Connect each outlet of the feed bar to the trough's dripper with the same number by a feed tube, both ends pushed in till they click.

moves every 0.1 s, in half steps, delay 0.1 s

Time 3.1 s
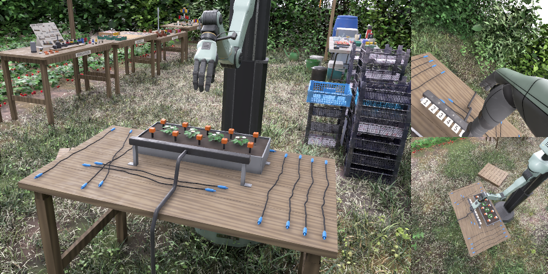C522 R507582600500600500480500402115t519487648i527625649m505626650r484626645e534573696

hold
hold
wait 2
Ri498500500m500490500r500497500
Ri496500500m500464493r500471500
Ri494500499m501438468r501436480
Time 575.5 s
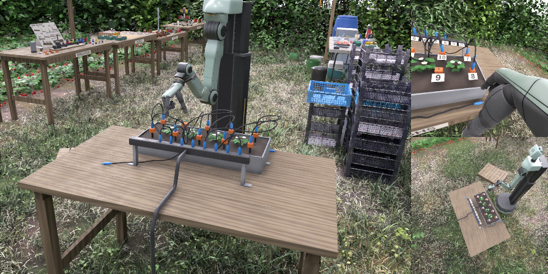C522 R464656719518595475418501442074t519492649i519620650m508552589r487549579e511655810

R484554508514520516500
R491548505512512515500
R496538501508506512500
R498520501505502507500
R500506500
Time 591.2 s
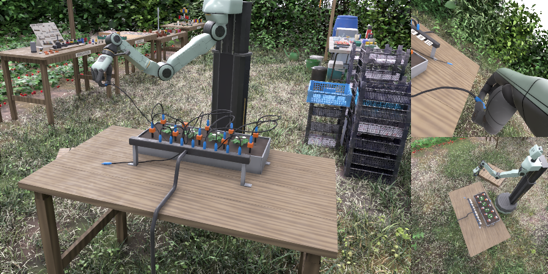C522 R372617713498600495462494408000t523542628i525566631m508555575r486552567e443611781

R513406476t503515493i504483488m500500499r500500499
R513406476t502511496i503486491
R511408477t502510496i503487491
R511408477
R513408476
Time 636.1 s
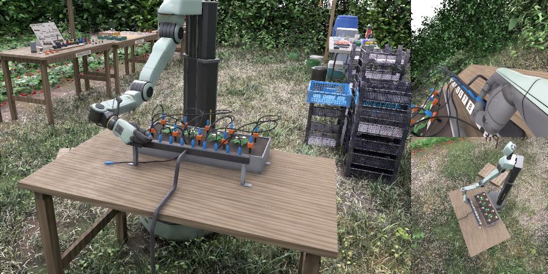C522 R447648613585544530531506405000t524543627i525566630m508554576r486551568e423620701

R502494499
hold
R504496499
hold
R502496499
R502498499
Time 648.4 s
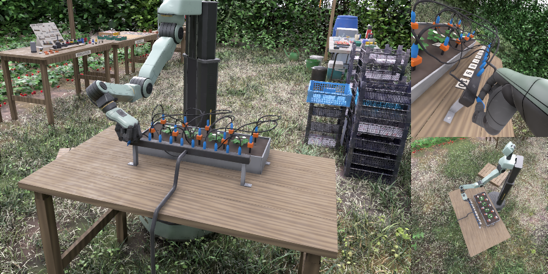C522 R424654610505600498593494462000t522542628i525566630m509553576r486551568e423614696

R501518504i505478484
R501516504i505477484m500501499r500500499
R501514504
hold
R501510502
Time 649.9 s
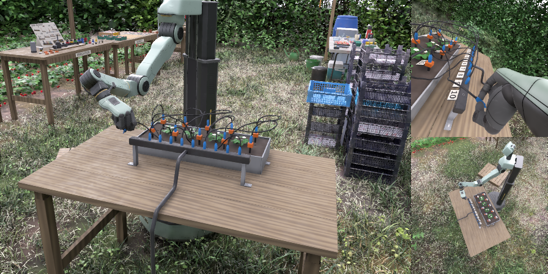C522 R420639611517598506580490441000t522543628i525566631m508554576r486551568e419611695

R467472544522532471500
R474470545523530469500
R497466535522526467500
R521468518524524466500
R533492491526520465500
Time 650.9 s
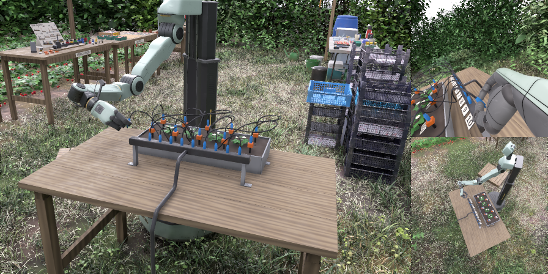C522 R424635616575560527538493408000t522543628i525566631m508554576r486551568e411612700

R502538493522508479500
R501530496518506485500
R499518498
hold
R500498500501500502500
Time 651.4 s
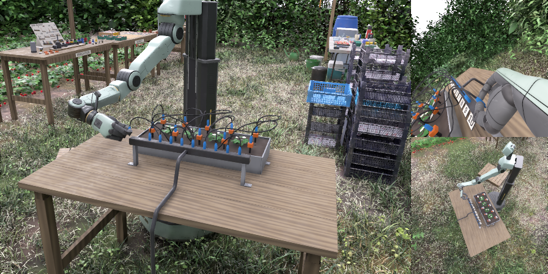C522 R425642614585543531533503406000t522543628i525566631m508554576r486551568e409605697

hold
R500500500
R503500501
R517498505
R532498508504502501500
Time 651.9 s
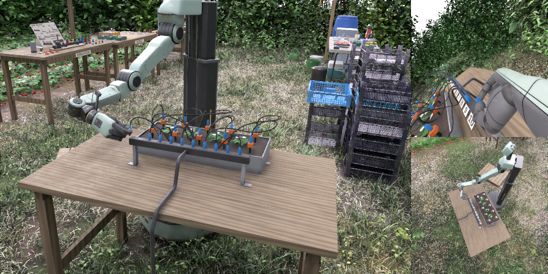C522 R426642614584544531533503406000t522543628i525566631m508554576r486551568e409605697

R542504511507504502500
R545508514505504502500
R531512510
R512510504
R502506499501500497500
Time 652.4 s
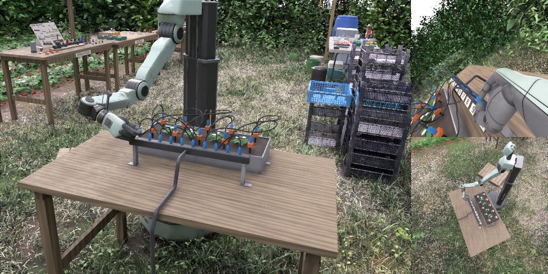C522 R435643617584545530530507405000t522543628i525566631m508554576r486551568e417619703

hold
hold
R500504500
R500510500
R500512500
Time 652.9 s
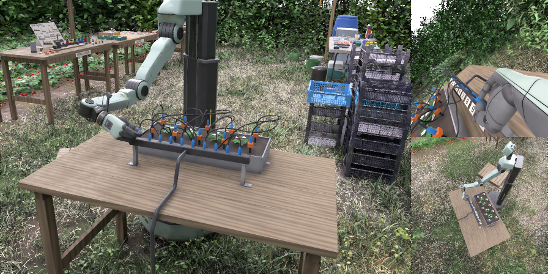C522 R435644617585544530530508405000t522543628i525566631m508554576r486551568e417619703

R500510500
R498506501
hold
R498504501
hold
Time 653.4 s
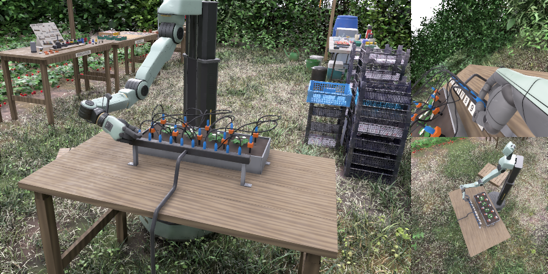C522 R435646617585544530530507405000t522543628i525566631m508554576r486551568e417618703

Rt506523488i506477483
R498508501
R496512499
R496514501
R497516503
R495520504
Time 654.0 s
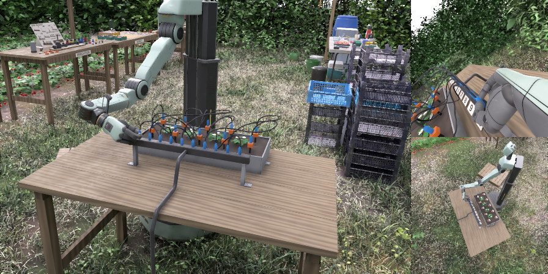C522 R435647616585544530530507405000t523543628i525566631m508554576r486551568e416618702

R495522504
R495526504t502523486i505477483
R496526506
R496522506
hold
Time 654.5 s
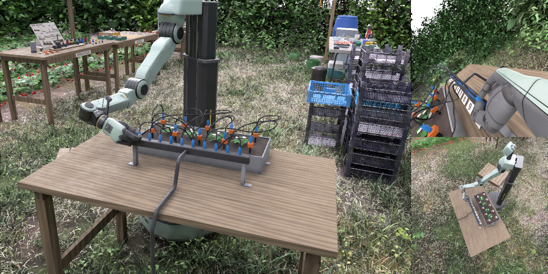C522 R435649617585544530530506405000t524543627i525567630m508554576r486551568e416617702

hold
R499514503
R498508501
R499500498
R499494498
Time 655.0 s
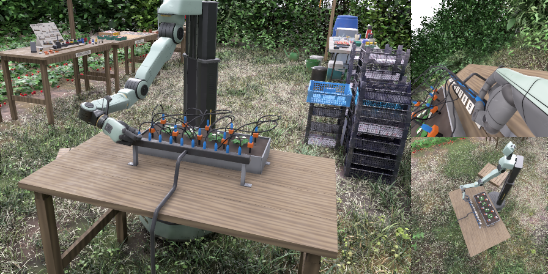C522 R435648617585544530530507405000t523543628i525567631m508554576r486551568e416618702

R499494498
hold
R497494499
hold
R497496499
R497502499
R499508498
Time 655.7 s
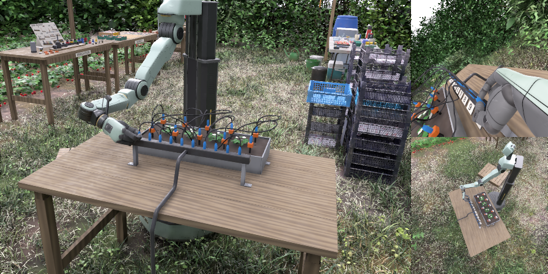C522 R435648617585543530530508405000t522543628i525566631m508554576r486551568e416618703

R502514499
R502518499
R499518498
R495518498
hold
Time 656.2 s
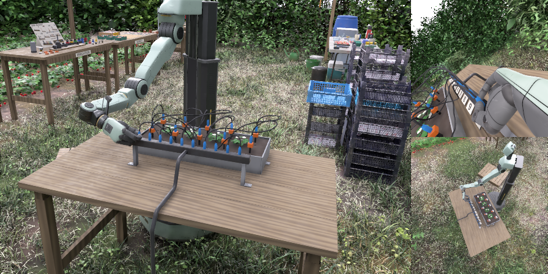C522 R435648616585544530530507405000t523543628i525566630m508554576r486551568e416617702

R497516499
R499510498
R500504500t502518490i503482488
R498502501t501507497i501493497
R500500500t500499500i500499500
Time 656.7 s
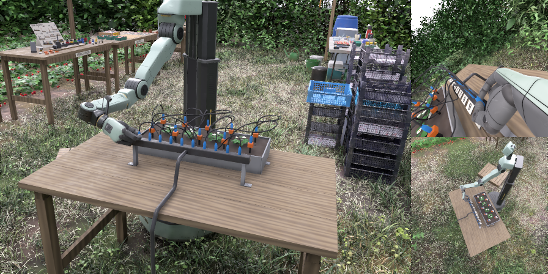C522 R435648616585544530530507405000t523543628i525566631m508554576r486551568e416617702

Ri500501500
R500502500t501500500
R497502499t501500499i500501499
R495500498t500497499i500502499
R485498495t500493500i499509499m500499504r500499503
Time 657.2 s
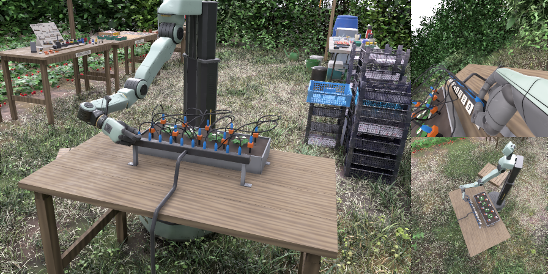C522 R434649616585544530530508405002t524540628i525569631m508554576r486551568e416617702

R476494492t499497501i499504500m500499506r500498506
R466486489t499497501i499504500m500500507r500497508
R462482488i499502500m499500507r500499507
R474488492m499499506r500500505
Rt499501500m500499505r500500503
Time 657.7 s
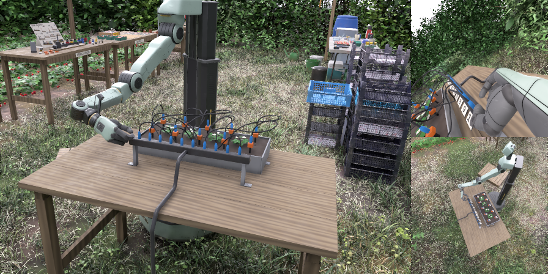C522 R428646614585543530530508405010t523535628i524575630m508553584r486548576e410607697

Rt500501500m500500502
Rm500500501r500500501
R498496501m500500501
R484474508
R469450515
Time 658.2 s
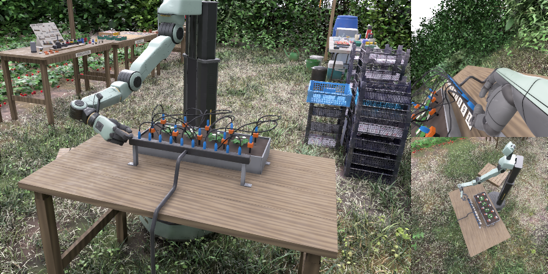C522 R426644614585543530530508405010t522536628i524577630m508552589r486549579e410606697

R462440520
R460440520
R462440518
R465444516
R480466509500498500500
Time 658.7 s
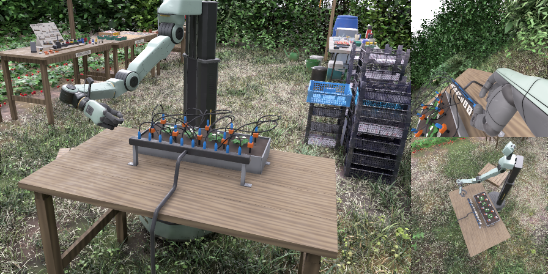C522 R415628618585544530530507405010t523536628i524577630m508552589r486549579e405606700

hold
R500500500
hold
hold
hold
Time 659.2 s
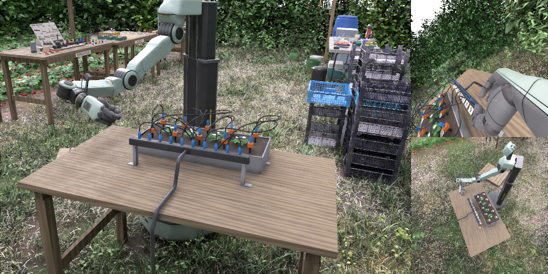C522 R414625619584544531531508405010t523536628i524577630m508552589r486549579e403605700

hold
hold
hold
hold
hold
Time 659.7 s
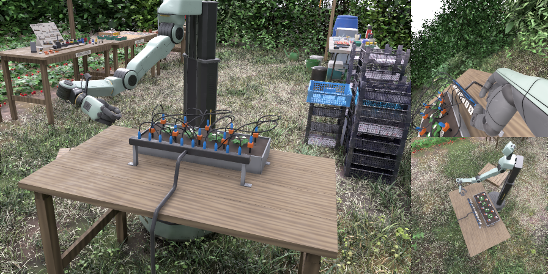C522 R414625619584544531531508405010t523536628i524577630m508552589r486549579e403605700

done
